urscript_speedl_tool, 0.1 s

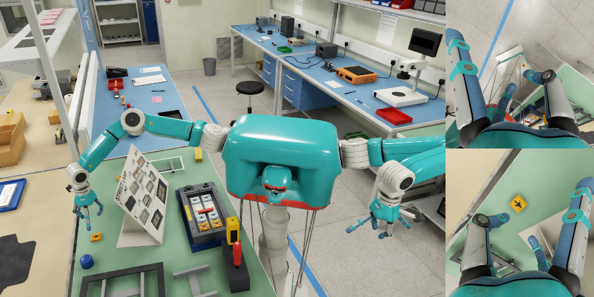R -575 933 1001, -1 100 1, 96 1 28, 48, tips 0 -31 123, 95 0 110, 0 31 123, -92 0 112. L 463 760 719, 0 100 1, 8 1 -100, 22, tips 0 18 123, 95 0 110, 0 -18 124, -96 0 108. Base. Camera 1071, -1 53 85, 100 3 0

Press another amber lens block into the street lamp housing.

speedl(in_tool([0.002, -0.003, 0.060, 0.00, 0.00, 0.00]), a=5) # right
rq_move(158) # right
set_thumb([0.000, 0.000, 0.000]) # right
set_index([0.000, 0.000, 0.000]) # right
set_middle([0.000, 0.000, 0.000]) # right
set_ring([0.000, 0.000, 0.000]) # right
speedl(in_tool([0.000, 0.000, 0.000, 0.00, 0.00, 0.00]), a=5) # left
rq_move(210) # left
set_thumb([0.000, 0.000, 0.000]) # left
set_index([0.000, 0.000, 0.000]) # left
set_middle([0.000, 0.000, 0.000]) # left
set_ring([0.000, 0.000, 0.000]) # left
set_base([0.000, 0.000, 0.00])
